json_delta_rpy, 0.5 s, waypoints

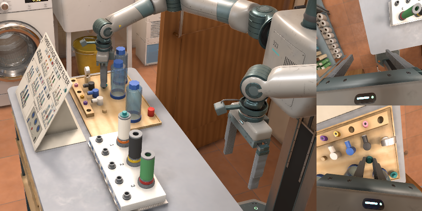R 608 -564 36, 0 0 -100, -35 -94 0, 27. L 468 352 307, 0 0 -100, 0 -100 0, 128. Base. Camera 1021 1113 1110, -31 -76 -57, -94 34 6

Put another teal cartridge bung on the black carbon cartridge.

{"right": {"position": {"x": 1.3, "y": 2.5, "z": 6.7}, "rotation": {"roll": 0.0, "pitch": 0.1, "yaw": 0.0}, "grip": 0.00}, "left": {"position": {"x": 0.2, "y": 0.1, "z": -0.1}, "rotation": {"roll": 0.0, "pitch": -0.1, "yaw": 0.0}}, "base": {"forward": 0.0, "left": -0.1, "turn_left": 0.0}}
